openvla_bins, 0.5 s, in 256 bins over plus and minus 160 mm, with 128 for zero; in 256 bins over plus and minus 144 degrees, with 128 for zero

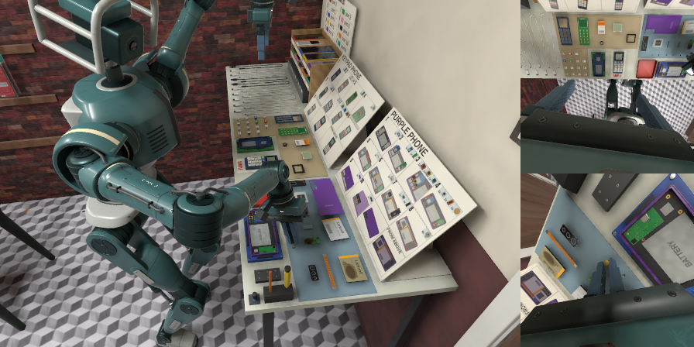R 93 182 930, 28 89 37, -85 4 53, 9. L 10 -385 1025, 2 76 65, -11 65 -75, 110. Base. Camera 776, -2 -76 -65

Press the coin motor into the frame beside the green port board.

128 132 131 123 101 128 15 128 128 128 128 128 128 255 128 128 128
